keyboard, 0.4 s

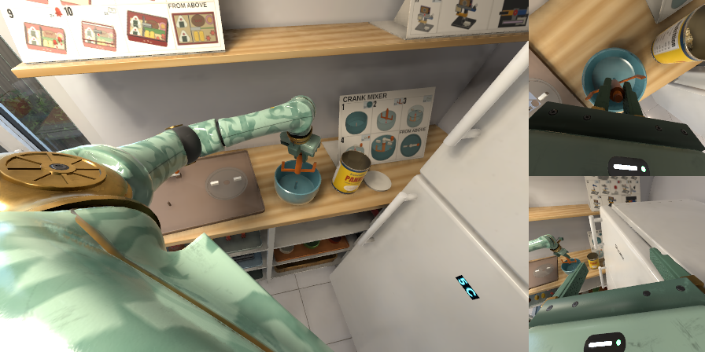R 447 35 -23, 18 29 94, 96 -25 -10, 110. L 123 469 497, 19 95 27, 82 0 -57, 21. Base. Head 40 49. Camera 646, 0 75 66, 100 0 0

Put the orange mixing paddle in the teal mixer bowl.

L> d2 f44 s3 x20
